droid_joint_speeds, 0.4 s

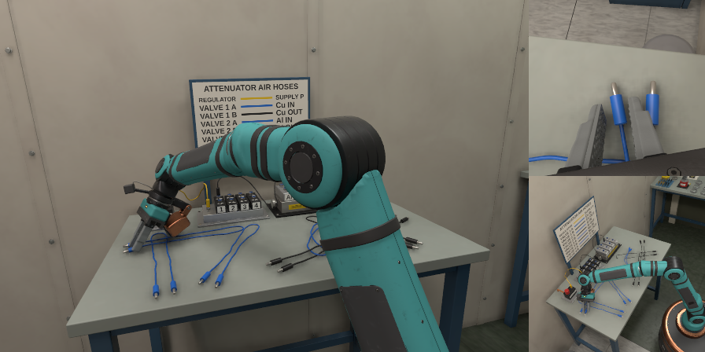R joints -24 20 84 36 75 86, 748 442 18, -18 54 -82, 95 31 0, 24. Camera -80 308 380, 93 -27 -24, -29 -96 -4

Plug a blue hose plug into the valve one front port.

[0.00, 0.00, 0.00, 0.00, 0.00, 0.00, 0.84]
